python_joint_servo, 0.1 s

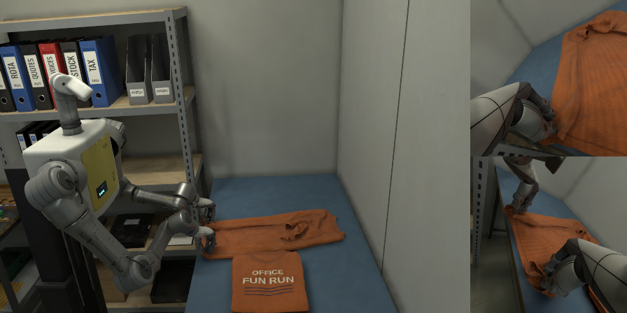R joints 28 0 -81 85 -2 -63 52, 404 220 34, 0 0 -100, 72 70 0, 0, tips 17 42 135, 24 58 136, 7 58 135, -11 53 132. L joints -21 28 -13 113 -13 -68 68, 384 448 35, 0 0 -100, -71 -70 0, 1, tips 17 -39 135, 26 -55 136, 5 -57 136, -11 -52 132. Torso joints 880. Base. Camera 736 -1157 1077, -11 91 -40, 99 9 -7
right.servo_j([0.489, 0.003, -1.420, 1.492, -0.031, -1.091, 0.901])
right.gripper.move(0.000)
right.move_thumb(0.017, 0.042, 0.135)
right.move_index(0.024, 0.058, 0.136)
right.move_middle(0.007, 0.058, 0.135)
right.move_ring(-0.011, 0.053, 0.132)
left.servo_j([-0.363, 0.488, -0.233, 1.968, -0.219, -1.192, 1.191])
left.gripper.move(0.001)
left.move_thumb(0.017, -0.039, 0.135)
left.move_index(0.026, -0.055, 0.136)
left.move_middle(0.005, -0.057, 0.136)
left.move_ring(-0.011, -0.052, 0.132)
torso.move(0.880)
base.move(0.000, 0.000, 0.000)

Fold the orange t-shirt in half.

right.servo_j([0.489, 0.003, -1.418, 1.495, -0.029, -1.095, 0.898])
right.move_thumb(0.023, 0.083, 0.112)
right.move_index(0.020, 0.034, 0.124)
right.move_middle(0.005, 0.046, 0.128)
right.move_ring(-0.011, 0.052, 0.132)
left.servo_j([-0.363, 0.486, -0.232, 1.970, -0.220, -1.195, 1.189])
left.gripper.move(0.000)
left.move_thumb(0.022, -0.080, 0.113)
left.move_index(0.019, -0.033, 0.124)
left.move_middle(0.005, -0.043, 0.129)
left.move_ring(-0.011, -0.051, 0.132)
torso.move(0.906)
